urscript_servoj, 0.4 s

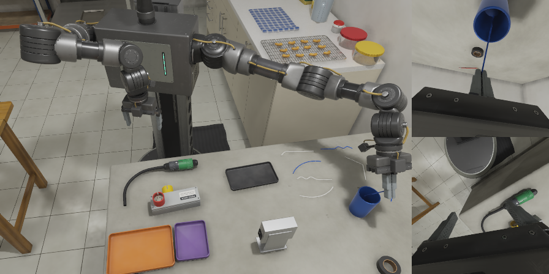R joints 117 -8 -95 123 -68 18 -137, 315 33 162, 0 0 -100, 0 100 0, 110. L joints 64 75 -19 36 -73 -21 53, 493 857 183, 61 21 -77, -33 94 0, 1. Torso joints 685. Base. Camera 1051 391 929, -68 -11 -73, -17 99 1
servoj([2.0429, -0.1313, -1.6537, 2.1416, -1.1884, 0.3130, -2.3983]) # right
rq_move(0) # right
servoj([1.1097, 1.3146, -0.3255, 0.6335, -1.2797, -0.3749, 0.9249]) # left
rq_move(252) # left
set_torso([0.685])
set_base([0.000, 0.000, 0.0000])

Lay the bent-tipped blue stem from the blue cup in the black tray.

servoj([2.0430, -0.1319, -1.6537, 2.1403, -1.1884, 0.3134, -2.3990]) # right
servoj([1.3982, 1.2837, -0.3864, 0.5173, -1.3608, -0.5447, 0.8400]) # left
rq_move(255) # left
